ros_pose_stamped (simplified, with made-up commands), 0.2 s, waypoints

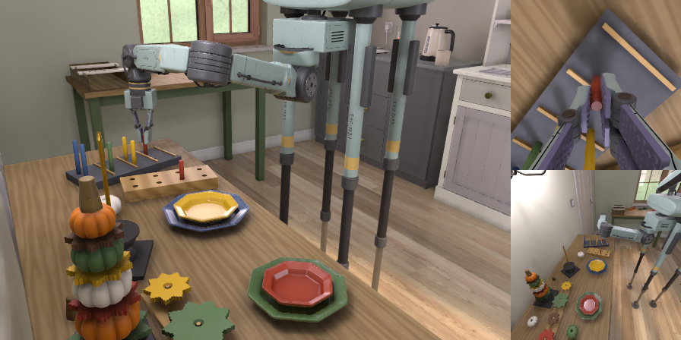R 572 -307 84, 2 0 -100, -70 72 -1, 9. Base. Camera 1159 877 499, -61 -69 -38, -75 66 0
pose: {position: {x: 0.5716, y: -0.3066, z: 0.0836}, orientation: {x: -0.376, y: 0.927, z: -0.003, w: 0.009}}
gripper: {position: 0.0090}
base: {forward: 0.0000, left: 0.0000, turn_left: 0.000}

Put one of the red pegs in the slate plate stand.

pose: {position: {x: 0.5724, y: -0.3057, z: 0.0691}, orientation: {x: -0.376, y: 0.926, z: -0.002, w: 0.009}}
gripper: {position: 0.0005}
base: {forward: 0.0001, left: -0.0003, turn_left: 0.000}
